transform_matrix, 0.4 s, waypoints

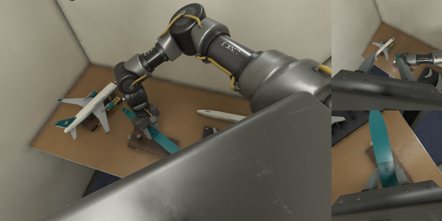R 362 -88 119, -42 -8 -91, -41 90 11, 40. L 485 18 638, 50 5 -87, -37 -89 -26, 62. Base. Head -26 61. Camera 110 -29 765, 44 -21 -87, -44 -90 0
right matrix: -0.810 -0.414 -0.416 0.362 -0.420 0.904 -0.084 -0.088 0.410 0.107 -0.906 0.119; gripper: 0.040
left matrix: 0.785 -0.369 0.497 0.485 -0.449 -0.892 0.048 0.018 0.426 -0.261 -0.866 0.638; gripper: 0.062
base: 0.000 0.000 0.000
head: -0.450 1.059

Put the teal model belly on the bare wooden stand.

right matrix: -0.642 -0.671 -0.370 0.351 -0.648 0.733 -0.206 -0.082 0.410 0.108 -0.906 0.118; gripper: 0.030
left matrix: 0.785 -0.369 0.497 0.485 -0.450 -0.892 0.047 0.017 0.426 -0.261 -0.866 0.638
